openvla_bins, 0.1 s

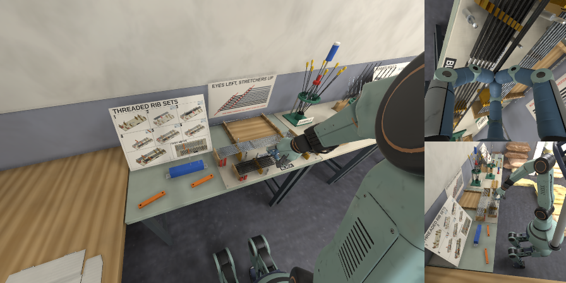R 285 59 653, -15 29 94, -28 -93 24, 2, tips 0 -10 133, 7 5 133, -7 5 133. Base. Head -18 45. Camera 586, 0 -71 -71

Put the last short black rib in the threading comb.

129 133 129 123 129 127 0 128 128 128 128 128 128 128 128 128 128 128 128 128 128
